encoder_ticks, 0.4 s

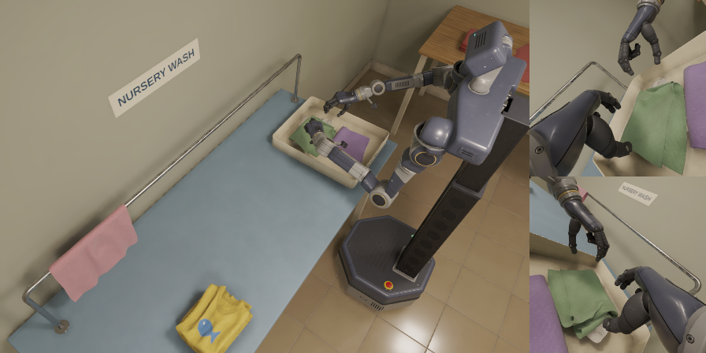R joints 62 58 -106 89 88 -12 -36, 554 -124 930, 38 30 -88, 63 62 48, 67, tips 15 6 124, 24 88 125, 6 88 126, -10 40 66, -22 39 60. L joints 14 16 -20 83 -124 50 112, 572 50 916, 44 -27 -86, -49 73 -48, 67, tips 15 -6 124, 24 -88 125, 7 -88 125, -10 -40 66, -21 -39 60. Torso joints 654. Base. Camera 67 1245 2218, 33 -52 -79, -83 -56 3
2758,2711,846,3060,3045,1907,1643,67,15,6,124,24,88,125,6,88,126,-10,40,66,-22,39,60,2204,2232,1824,2989,634,2611,3326,67,15,-6,124,24,-88,125,7,-88,125,-10,-40,66,-21,-39,60,654,0,0,2048

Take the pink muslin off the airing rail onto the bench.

2764,2815,845,3129,3039,1879,1639,69,15,4,124,24,88,125,6,89,126,-10,40,66,-21,39,60,2255,2245,1829,3079,635,2737,3273,68,15,-5,124,24,-88,125,7,-88,125,-10,-40,66,-21,-39,60,655,0,0,2048
